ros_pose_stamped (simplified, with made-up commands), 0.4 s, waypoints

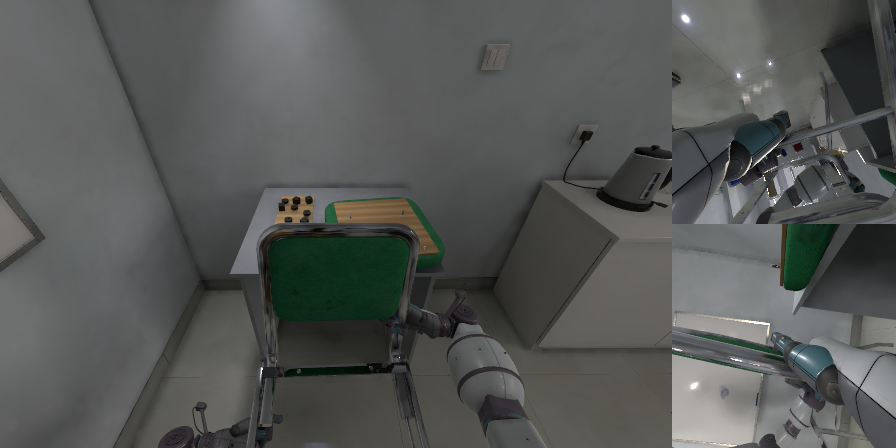R 643 -138 771, -71 59 38, 55 81 -22, 0, tips 85 118 98, 32 64 97, 7 53 72. L 531 162 553, 21 -76 61, 9 64 77, 0, tips 71 -123 96, 32 -58 71, 7 -56 68. Base. Head 0 35. Camera 229 0 1400, 81 0 -58, 0 -100 0
right_pose: {position: {x: 0.6429, y: -0.1385, z: 0.7714}, orientation: {x: -0.249, y: -0.496, z: -0.184, w: 0.811}}
right_gripper: {position: 0.0000}
right_thumb: {thumb_x: 0.0848, thumb_y: 0.1179, thumb_z: 0.0979}
right_index: {index_x: 0.0322, index_y: 0.0638, index_z: 0.0971}
right_middle: {middle_x: 0.0068, middle_y: 0.0525, middle_z: 0.0724}
left_pose: {position: {x: 0.5311, y: 0.1625, z: 0.5534}, orientation: {x: 0.426, y: 0.117, z: 0.005, w: 0.897}}
left_gripper: {position: 0.0000}
left_thumb: {thumb_x: 0.0710, thumb_y: -0.1228, thumb_z: 0.0958}
left_index: {index_x: 0.0325, index_y: -0.0575, index_z: 0.0708}
left_middle: {middle_x: 0.0072, middle_y: -0.0560, middle_z: 0.0684}
base: {forward: 0.0000, left: 0.0000, turn_left: 0.000}
head: {pan: 0.001, tilt: 0.619}

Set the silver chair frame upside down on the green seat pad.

right_pose: {position: {x: 0.6398, y: -0.1403, z: 0.8332}, orientation: {x: -0.254, y: -0.520, z: -0.189, w: 0.793}}
right_thumb: {thumb_x: 0.0837, thumb_y: 0.1180, thumb_z: 0.0986}
right_index: {index_x: 0.0321, index_y: 0.0625, index_z: 0.0916}
right_middle: {middle_x: 0.0069, middle_y: 0.0548, middle_z: 0.0685}
left_pose: {position: {x: 0.5271, y: 0.1673, z: 0.6071}, orientation: {x: 0.439, y: 0.123, z: -0.001, w: 0.890}}
left_thumb: {thumb_x: 0.0714, thumb_y: -0.1228, thumb_z: 0.0958}
left_index: {index_x: 0.0330, index_y: -0.0601, index_z: 0.0698}
left_middle: {middle_x: 0.0072, middle_y: -0.0587, middle_z: 0.0652}
